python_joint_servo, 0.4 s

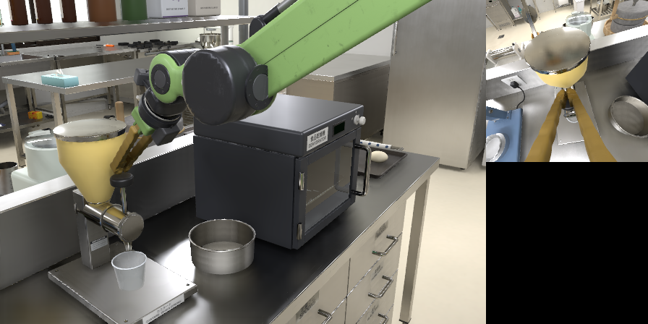R joints 51 2 121 2 44 -2, 485 -538 286, 45 -55 -71, -77 -64 0, 0. Torso joints 180. Camera 389 304 577, -14 -93 -33, -99 15 0
arm.servo_j([0.895, 0.030, 2.108, 0.031, 0.773, -0.032])
arm.gripper.move(0.000)
torso.move(0.180)

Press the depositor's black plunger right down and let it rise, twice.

arm.servo_j([0.892, 0.069, 2.182, 0.028, 0.774, -0.028])
